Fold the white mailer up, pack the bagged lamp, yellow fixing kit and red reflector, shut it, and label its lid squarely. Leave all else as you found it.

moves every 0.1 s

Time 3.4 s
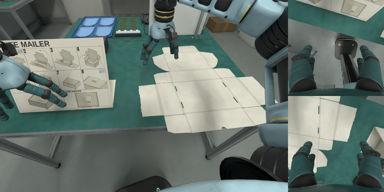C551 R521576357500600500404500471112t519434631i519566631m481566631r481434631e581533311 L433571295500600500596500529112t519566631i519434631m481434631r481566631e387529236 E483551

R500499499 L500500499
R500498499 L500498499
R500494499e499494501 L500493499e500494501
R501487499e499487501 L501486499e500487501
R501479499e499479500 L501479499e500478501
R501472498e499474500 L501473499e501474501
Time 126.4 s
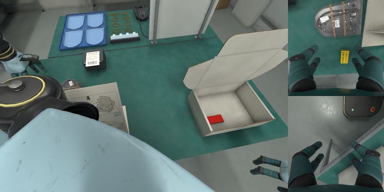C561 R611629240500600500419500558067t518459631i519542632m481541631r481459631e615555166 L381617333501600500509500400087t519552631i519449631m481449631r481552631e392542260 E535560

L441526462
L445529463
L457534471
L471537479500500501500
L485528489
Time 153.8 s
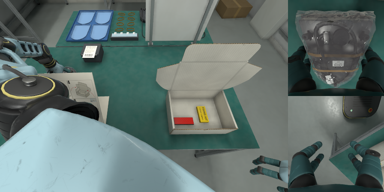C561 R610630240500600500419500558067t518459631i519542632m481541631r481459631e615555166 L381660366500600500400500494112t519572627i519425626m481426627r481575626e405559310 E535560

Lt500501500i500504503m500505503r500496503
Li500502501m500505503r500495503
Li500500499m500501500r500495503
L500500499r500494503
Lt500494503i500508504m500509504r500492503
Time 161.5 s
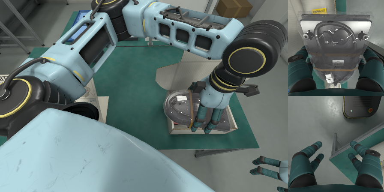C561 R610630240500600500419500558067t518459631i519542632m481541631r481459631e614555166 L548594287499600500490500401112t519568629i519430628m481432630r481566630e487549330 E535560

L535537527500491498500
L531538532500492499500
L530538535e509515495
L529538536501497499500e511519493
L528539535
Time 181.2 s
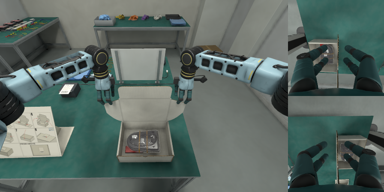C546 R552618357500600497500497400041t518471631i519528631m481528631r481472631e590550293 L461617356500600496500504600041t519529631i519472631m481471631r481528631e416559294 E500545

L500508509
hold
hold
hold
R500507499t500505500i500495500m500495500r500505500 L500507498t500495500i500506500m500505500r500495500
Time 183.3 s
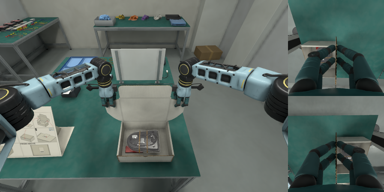C546 R552629357500600497500497400000t518493632i519509632m481508632r481493632e590555294 L461629357500600497500503600001t519509632i519492632m481492632r481508632e418565295 E500545

Rt500521487i500470479m500470479r500530479 Lt500481490i500529483m500525485r500474484
R500499497500504500500t500522486i500467477m500468477r500532477 L500500497500496500500t500476484i500536473m500533476r500466475
R500498494500512500500i500468477r500531478 L500499494500488500500t500477485m500532477r500468476e498497499
R499498490500519500500 L501499490500481500500t500477486i500535474r500468477
R499498488500523500500 L501498488500477500500t500478487
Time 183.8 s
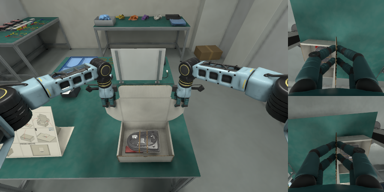C546 R552629356500600497490497401000t518495630i519507630m481507631r481494630e591555293 L461629356500600497490503600000t519507630i519494632m481493630r481506631e417564294 E500545

R498498488500525499500 L502499488500476501500
R497498488500525499500e502496499 L503499488500475501500
R496499488500525499500e501494499 L504499488500475501500
R495498489500525500500 L504499488500475501500
R494498489500526500500 L505499489500475500500
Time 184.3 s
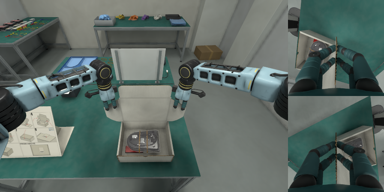C546 R551629352500600498458498409000t518494630i519507630m481507631r481494630e593553292 L462629352500600498458502591000t519507630i519495631m481493630r481506630e415564293 E500545

R494498489500526500500 L506499489500475500500
R493498489500526499500 L507499490500474500500
R493499490500525499500 L508499490500474501500
R492499491500525499500 L508499491500474501500
R491499491500525500500 L508499492500475501500e502498501
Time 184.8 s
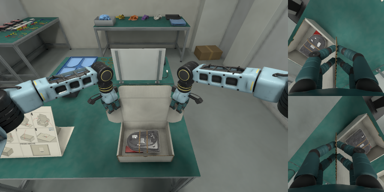C546 R548629348500600498429499430000t518494630i519507630m481507631r481494630e594552292 L464629348500600498429501570000t519507630i519495631m481493630r481506631e413565292 E500545

R491498492500525500500e495495502 L509499492500475500500
R490498492500525500500e494496503 L509499493500475500500
R490498493499525499500e493496503 L510499493500475500500
R489499494500525500500e494499503 L510499494500475500500
R489500492502525500500e497497501 L510500492502475500500
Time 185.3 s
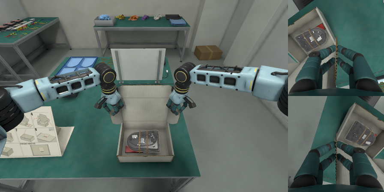C546 R545629346500600497409499458000t518494630i519507630m481507631r481494630e593551292 L468629346500600498409501542000t519507630i519495631m481493630r481506631e414563293 E500545

R489501488505525500500 L511501488505475500500
R489502484508524501500 L511502485508475500500
R489503482509523501500 L510503483509476499500
R490504482511521502500 L509505483511478499500
R491506480512519502500 L508506481512481498500
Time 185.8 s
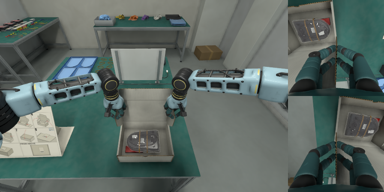C546 R541630341500600507400501491000t518494630i519507630m481507631r481494630e595548291 L472630341500600507400499510000t519507630i519495631m481493630r481506631e411564291 E500545

R492508478515516502500 L507509478515484498500
R494511475518513503500e509492493 L505512475518487497500
R495515472521509503500e511499493 L504516472521491498500
R497519470523506502500e513510494 L502519471523494498500
R498522470524503502500e514521495 L501522471524497499500
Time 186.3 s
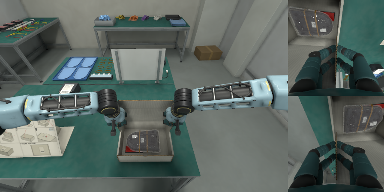C546 R539635333501595532400498508000t518494630i519507630m481507631r481494630e600547289 L474635333499595532400502493000t519507630i519495631m481493631r481506630e405566288 E500545

R499524471525502501500e509530498 L501525472525498499500
R499526473525500501500e508540499 L500527474525499499500
R499528475525500501500e505548498 L500528475525500499500e498518495
R499529477525500501500e503554496 L500529477525500500500e504532493
R499529480524500501500e499556494 L500529479524500500500e507534494
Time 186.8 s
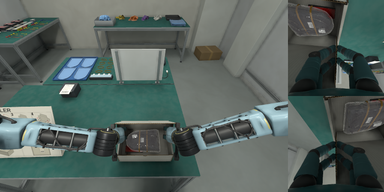C546 R538646323501579561400495507000t518494630i519507630m481507631r481494630e603562288 L474646323500579562400505493000t519507630i519495631m481493630r481506630e403575284 E500545

R499527482522500500500e497553493 L500527482521500500500
R499523486518500500500e496545492 L500523486518501500500
R500517489513500500500e496532493 L500517490513501500500
R500510493508500500500
hold
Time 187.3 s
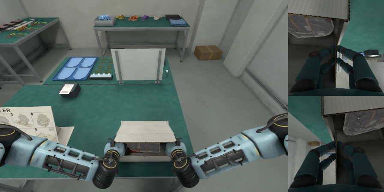C546 R538653318500563578400493506000t518494630i519507630m481507630r481494630e602578285 L474654318501562578400507495000t519507630i519495631m481494630r481506631e406585282 E500545

L500501498
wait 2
Rt500511495i500483491m500482491r500517491 Lt500488494i500519489m500518490r500482490
Rt500501500i500501500m500501500r500501500 Lt500499500i500500499m500499500r500499500
Rt500498500i500502500m500502500r500498500 Lt500502500i500498500m500498500r500502500
Rt500496500i500504500m500504500r500496500 Lt500504500i500496500m500496500r500504500
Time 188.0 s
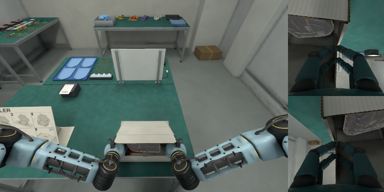C546 R538654318500562579400493506000t518493631i519509631m481509631r481492631e602579285 L474654318501562579400508495000t518509631i519492632m481491631r481508631e406586282 E500545

Rt500489500i500510500m500510500r500489500 Lt500510500i500488500m500490500r500510500
Rt500487500i500510500m500511500r500487499 Lt500524499i500477499m500478500r500524499
Rt500489499m500508500r500490499 Lt500528499i500473499m500474500r500528499
Rr500496500 Lt500522499m500481500r500520500
Rt501500500 Lt500507500i500489500r500510500
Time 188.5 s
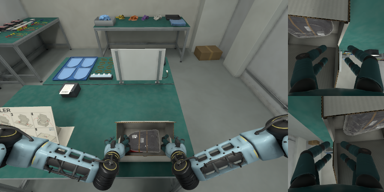C546 R538654318500562579400493506025t518478630i519519631m481519631r481480631e601579285 L474654318501562579400507495055t518538630i519467631m481467631r481534631e406586282 E500545

Rt500503501 Li500496500r500503500
Lt500497501m500498500
hold
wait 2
R500497497500499500500 L500497497
R500493494499499499500e506500496 L500494494500500501500
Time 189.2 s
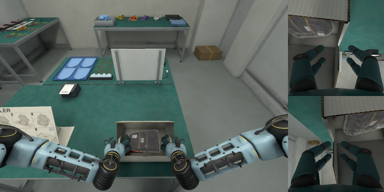C546 R538654318500562579400493506023t518481631i519519631m481520631r481480631e602579285 L474654318500562579400507495058t518537631i519463631m481463631r481537631e406586282 E500545

R501488490498498499500e510500492 L499488490499501502500
R501483486497498498500e513499491 L499483486497501502500
R502479484497498498500 L499478483496502502500
R502475482496498497500 L499475482496502502500
R509477484494499498500 L492477484494502502500
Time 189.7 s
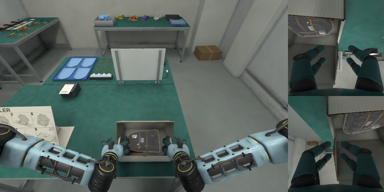C546 R539647313500565576400496503023t518481631i519519631m481520631r481480631e606578282 L474647313501565576400505497058t518537631i519463631m481463631r481537631e404583282 E500545

R521483488492499498500e529484478 L478483488492501502500
R536490494490500499500e541481462 L464490493490501501500
R546495497489500499500e548479449 L454495496489500501500
R552497499488500500500e546479439 L448497498488500500500
R554498499487500500500 L445498499487500500500
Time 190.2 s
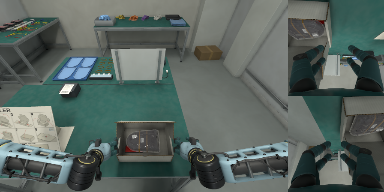C546 R552643310500575566400498503023t518481631i519519631m481520631r481480631e621570267 L460643310500574567400502498058t518537631i519463631m481463631r481537631e390573271 E500545

R547499504489500500500 L452493506486500500500
R532501512492500501500 L466483517485500500500
R518505521495500501500 L480470532484500500500
R511508527496499502500 L489457546482500501500
R508509531496499503500 L498446552480500501500
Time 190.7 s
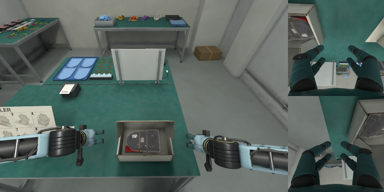C546 R565644315499582557400497503023t518481631i519519631m481520631r481480631e628565255 L447636318500587550400501498058t518537631i519463631m481463631r481537631e382562260 E500545

R507509534494498504500 L509437551478501500500e522467541
R506509537493498505500 L526436543477501499500e533466552
R505509538492497506500 L546443535476501499500e546468561
R503509540491497507500 L564457526477502500500e561474566
R501508541490497507500 L576473518478502500500
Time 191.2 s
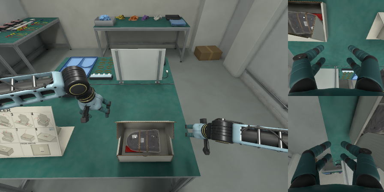C546 R567649330492587549400491500023t518481631i519519631m481520631r481480631e625564262 L457614335500598520400500499058t518537631i519463631m481463631r481537631e396550279 E500545

R499507542489497507500 L583485511481501500500
R496505542489496507500 L585494505485501499500
R493504541489496507500 L585499500491501499500e575502536
R491504541489496507500 L584503495e572504527
R487505539489497508500 L582506492499500499500e570503519
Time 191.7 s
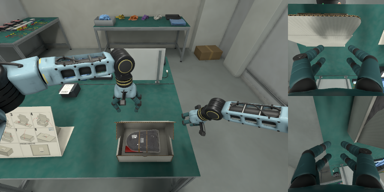C546 R565652346481592533402481497023t518481631i519519631m481520631r481480631e616563274 L490611337499600500400499500058t518537631i519463631m481463631r481537631e425549297 E500545

R483506537490497508500 L579508488
R477507533490497507500 L563513480
R472507530490497507500 L539520467
R468507524490497506500 L516526455
R463507519491497506500 L503531448e493508501
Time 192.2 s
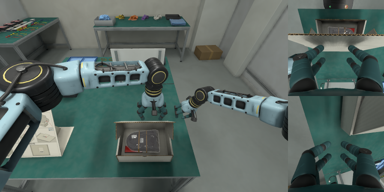C546 R556655360470594518405470497023t518481631i519519631m481520631r481480631e601570286 L513617328499600500400499500058t518537631i519463631m481463631r481537631e442551300 E500545

R461508514493498505500 L498532446
R460508511494498504500 L499534447500500500500
R461509508496499503500 L500536448501500500500
R461508506 L500538449502500500500
R466510503499500501500 L499540451504500500500
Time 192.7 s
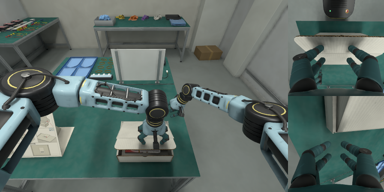C546 R542660365464593509407465497023t518481631i519519631m481520631r481480631e585577293 L514631307500600502400500500058t518537631i519463631m481463631r481537631e440556300 E500545

R476512501 L499541451507500500500e511513502
R485515498500500500500 L499543456509500500500
R491516497 L500544462509501500500
R493517496 L500544471509501500500
R493518495 L500544477509500500500
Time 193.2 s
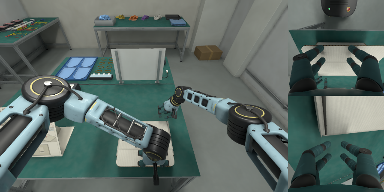C546 R535665365464593508407464497023t518481631i519519631m481520631r481480631e576582294 L514648292500599513400500500058t518537631i519463631m481463631r481537631e446562301 E500545

R493517494 L499543481510500500500
R493516492 L499540484510500500500
R495512492 L499531489509500499500e518516496
R497507493 L499519493e511510497
hold
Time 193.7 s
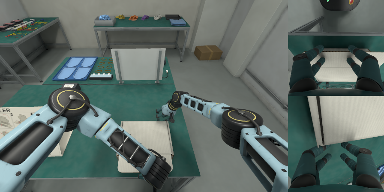C546 R532671363464593508407464497023t518481631i519519631m481520631r481480631e574585293 L514663286500597525400500500058t518537631i519463631m481463631r481537631e454570299 E500545

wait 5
R499498498 L499500499
hold
Rt501499500
hold
hold
Rt500500499 L499510499501500500500
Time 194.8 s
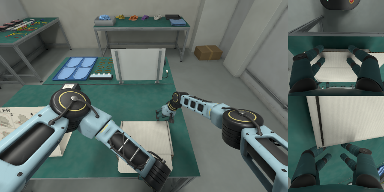C546 R532671363464593508407464497024t519480631i519519631m481520631r481480631e574585293 L513663286500597526400500500058t518537631i519463631m481463631r481537631e454571299 E500545

L499519499502500500500
L499527499
L499529499
Rt500501500 L499530498
L499532498e502524493
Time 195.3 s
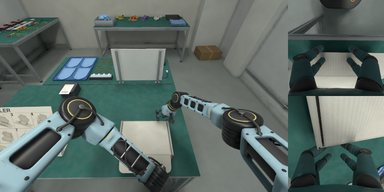C546 R532671363464593508407464497023t519480630i519519631m481520631r481480631e574585294 L513674286500596528400500500058t518537631i519463631m481463631r481537631e456577298 E500545

Re498498502 L499531500e498528491
Rt500500501 L499530501r500500501e497527491
L498527501e495527490
L498524502e493526490
L498513506e492518493
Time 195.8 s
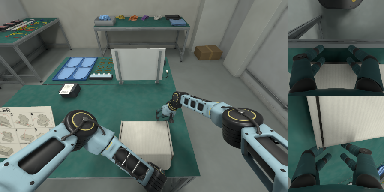C546 R532671363464593508407464497023t519480632i519519631m481520631r481480631e574584294 L513684286500596527400500500058t518537631i519463631m481463631r481537632e455587294 E500545

L499501510
Rt499501500 L499490513
Ri500500501 L500485514
L500481515501500500500r500499499
Rt500501499 L500480515
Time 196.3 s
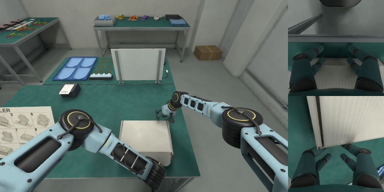C546 R532671363464593508407464497023t518480632i519519631m481520631r481480631e574584294 L513681291500596527400500500058t518537631i519463631m481463631r481538631e452587294 E500545

Ri500501500 L499479515
Rt501501499 L499478514
L499477511m500499501r500499500
L500476508r500499500
L500476507m500499500
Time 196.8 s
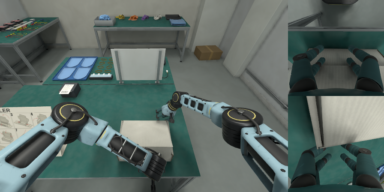C546 R532671363464593508407464497022t519481631i519519631m481520631r481480631e574584294 L513672295500596528400500500058t518537631i519463631m481463632r481537631e450581296 E500545

L500476508e496482506
L500478511
L499480515
Rt500500501 L500483518
L499485521
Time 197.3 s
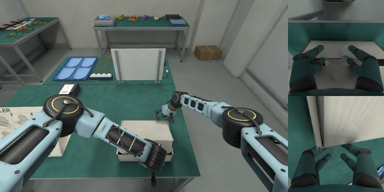C546 R532671363464593508407464497023t519480631i519519631m481520631r481480631e574584294 L513665300500596528400500500058t518537631i519463631m481463631r481537631e448575298 E500545

L500487522
L499489519
Ri500502501 L500490505
L500490487
Rt501500499 L500488473
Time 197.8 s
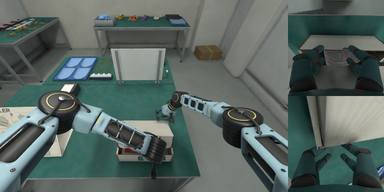C546 R532671363464593508407464497023t518480632i519520631m481520631r481480631e574584294 L513661303500596528400500500058t518537631i519463631m481463631r481537631e446573299 E500545

L500486466
L500481465m500501500
Ri500501500 L499476467r500501500e503489502
L499470474
Rt499501500 L499466481
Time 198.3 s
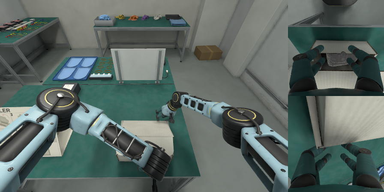C546 R532671363464593508407464497024t519480631i519520631m481520631r481480631e574584294 L513652291500596528400500500058t518537631i519463631m481463631r481537631e447570300 E500545

L500462489
L500462495
L499471498
hold
hold
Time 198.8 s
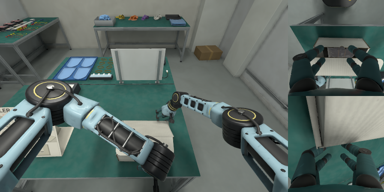C546 R532671363464593508407464497023t518481631i519520631m481520631r481480631e574584294 L513641289500596528400500500058t518537631i519463631m481463631r481537631e446564300 E500545

Ri500500499
L500499499
Rt500500501
hold
Rt500499500 L499499501
Ri500500501 L498498511500501500500
L496498521500502500500
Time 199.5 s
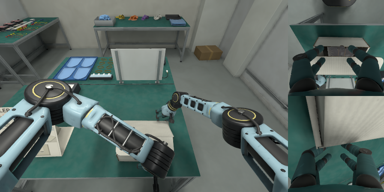C546 R532671363464593508407464497023t518480631i519520631m481520631r481480631e574584294 L513640291500596528400500500058t518537631i519463631m481463631r481537631e445564300 E500545

L496503522
L497508516
L498511509
L499510505
L499510504m500499500
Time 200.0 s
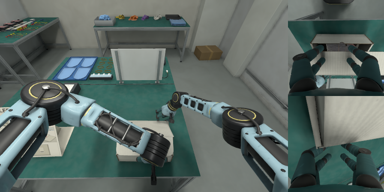C546 R532671363464593508407464497024t518480631i519520631m481520631r481480631e574584294 L512643297500596528400500502058t518537631i519463631m481463631r481537631e443564300 E500545

Rt500501500 L500509504
L500510504
L500510505
L500511506
L500511507
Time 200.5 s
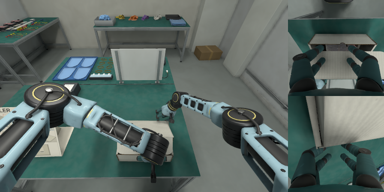C546 R532671363464593508407464497023t518481631i519520631m481520631r481480631e574584294 L513647299500596528400500502058t518537631i519463631m481463631r481537631e443566300 E500545

L500512507
L499511508r500499500e501501500
Rt501500500 L499508505e501501500
hold
L500502501
